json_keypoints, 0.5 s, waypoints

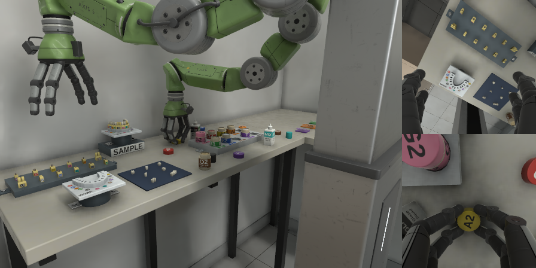R 525 -69 16, 0 0 -100, 0 100 0, 14, tips 19 -15 146, 18 15 146, -18 15 146, -18 -16 146. L 402 352 207, 0 0 -100, 52 -85 0, 126, tips 18 74 147, 18 -74 147, -18 -74 147, -18 74 147. Base. Camera -251 579 304, 68 -69 -26, -71 -71 1
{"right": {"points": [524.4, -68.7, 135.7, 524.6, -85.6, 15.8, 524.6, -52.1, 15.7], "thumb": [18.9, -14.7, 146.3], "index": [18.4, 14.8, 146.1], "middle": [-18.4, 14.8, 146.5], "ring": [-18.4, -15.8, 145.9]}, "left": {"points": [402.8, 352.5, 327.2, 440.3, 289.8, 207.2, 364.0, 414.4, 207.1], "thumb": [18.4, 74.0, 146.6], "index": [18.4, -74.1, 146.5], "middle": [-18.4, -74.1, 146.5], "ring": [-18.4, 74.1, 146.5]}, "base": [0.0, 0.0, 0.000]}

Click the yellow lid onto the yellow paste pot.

{"right": {"points": [520.1, -75.2, 174.6, 520.3, -86.6, 54.7, 520.3, -66.3, 54.5], "thumb": [18.6, -7.0, 143.7], "index": [18.4, 2.3, 141.9], "middle": [-18.4, 1.2, 141.4], "ring": [-18.4, -4.9, 142.3]}, "left": {"points": [403.2, 351.9, 327.1, 440.8, 289.2, 207.1, 364.4, 413.8, 207.1]}, "base": [0.3, -0.1, 0.000]}
